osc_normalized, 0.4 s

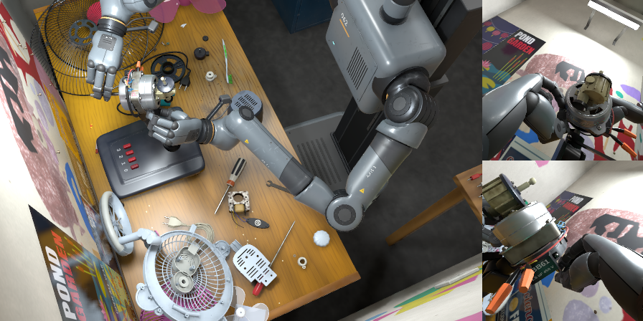R 758 -44 395, 42 43 -80, 28 78 57, 0, tips 17 38 123, 24 55 124, 6 55 124, -14 42 57. L 677 22 372, 75 -65 16, -43 -65 -63, 0, tips 17 -36 107, 25 -55 107, 6 -44 69, -13 -40 62. Base. Camera 675 587 1384, -16 -35 -93, -94 33 4

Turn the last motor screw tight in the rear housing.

[0.000, 0.000, 0.000, 0.000, 0.000, 0.000, 1.00, 0.000, 0.000, 0.000, 0.000, 0.000, 0.000, 0.000, 0.000, 0.000, 0.000, 0.000, 0.000, -0.007, -0.002, -0.011, -0.478, 0.087, -0.034, 0.93, -0.002, 0.016, 0.004, 0.001, -0.021, 0.004, 0.000, 0.000, 0.000, 0.000, 0.000, 0.000, 0.000, 0.000, -0.001]
